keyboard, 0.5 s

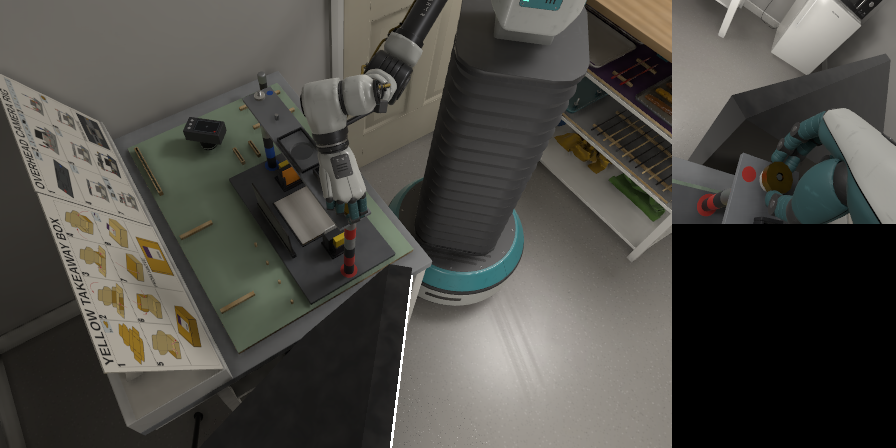R 21 842 559, 0 100 0, 33 0 -94, 24, tips 13 27 124, 24 67 125, 7 66 125, -10 40 63, -21 40 56. Base. Camera 1948, -1 85 53, 100 1 0

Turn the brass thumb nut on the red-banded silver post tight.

> e59 x15 thumb 1 2 -1 index 0 -1 -1 ring 0 1 -5 little -1 1 -3
